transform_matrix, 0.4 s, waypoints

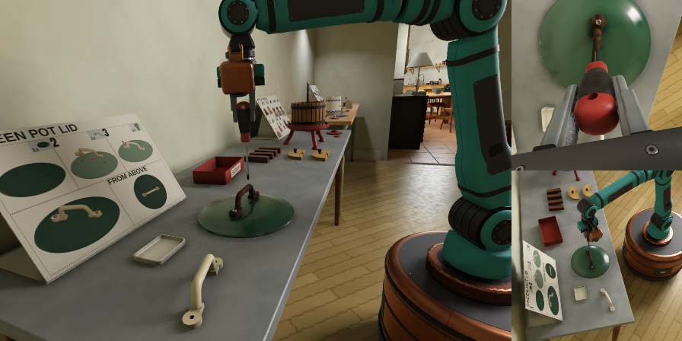R 751 -152 253, 0 0 -100, -94 34 0, 31. Camera 924 527 319, -27 -92 -28, -96 29 -5
matrix: -0.337 -0.942 -0.004 0.751 -0.942 0.337 0.000 -0.152 0.001 0.004 -1.000 0.253; gripper: 0.031

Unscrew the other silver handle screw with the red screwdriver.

matrix: -0.941 -0.338 -0.003 0.766 -0.338 0.941 -0.001 -0.128 0.003 0.000 -1.000 0.253; gripper: 0.022
